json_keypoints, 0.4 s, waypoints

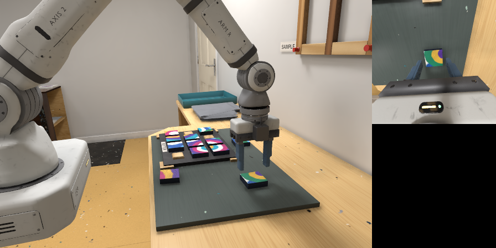R 601 -32 867, 1 0 -100, 100 -5 1, 60. Base. Camera 311 -566 1156, 21 94 -28, 97 -23 -6
{"arm": {"points": [600.7, -32.0, 987.1, 561.3, -29.9, 866.9, 641.4, -33.7, 867.3]}, "base": [0.0, 0.0, 0.000]}

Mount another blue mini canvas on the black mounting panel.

{"arm": {"points": [599.9, -32.8, 948.6, 560.6, -31.2, 828.3, 640.8, -35.0, 828.9]}}
